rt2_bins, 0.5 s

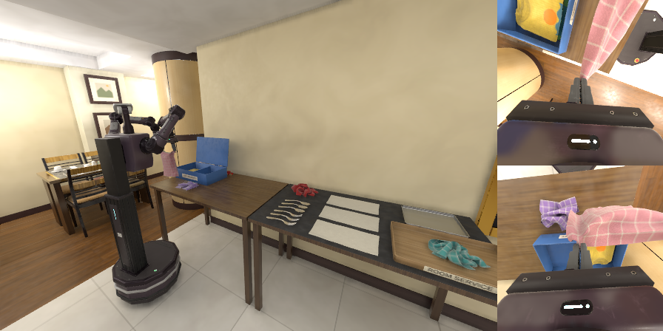R 412 -72 352, 13 -3 -99, 19 98 0, 2. L 456 145 351, 14 -3 -99, -99 -4 -14, 1. Base. Camera -917 -1383 656, 89 38 -26, 38 -92 -3

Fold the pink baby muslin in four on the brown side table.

0 126 123 159 124 122 145 247 111 127 160 124 122 145 255 128 128 128
